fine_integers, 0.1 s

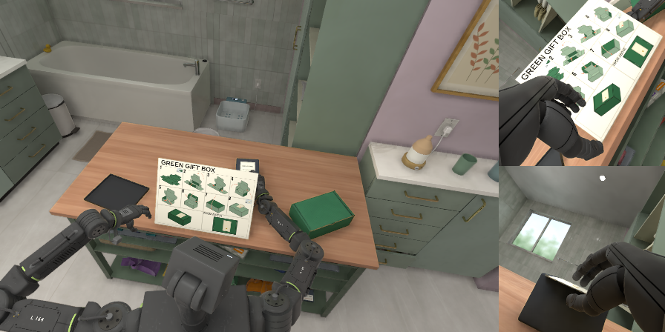R 749 -216 77, 80 36 -49, 54 -6 84, 19, tips 13 23 105, 20 55 106, 5 55 105, -8 34 56, -18 33 50. L 444 221 171, 19 -17 -97, -72 64 -26, 51, tips 13 -7 104, 18 -71 105, 3 -71 106, -11 -72 103, -23 -74 92. Base. Camera -173 -53 1074, 70 -12 -70, -10 -99 8
74936,-21552,7750,15635,18122,12747,1871,1273,2348,10466,1983,5483,10561,522,5475,10549,-842,3380,5560,-1806,3279,5034,44399,22117,17142,-12301,27520,-3653,5125,1268,-748,10441,1784,-7145,10533,346,-7120,10553,-1093,-7175,10257,-2268,-7377,9175,0,0,0

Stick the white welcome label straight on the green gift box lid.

75322,-21397,7773,15636,18114,12744,1886,1293,2328,10452,1993,5506,10578,539,5474,10566,-845,3385,5615,-1764,3280,5079,44394,22094,17147,-12298,27521,-3648,5109,1300,-736,10441,1782,-7079,10533,342,-7137,10555,-1091,-7191,10258,-2268,-7373,9176,2,7,0
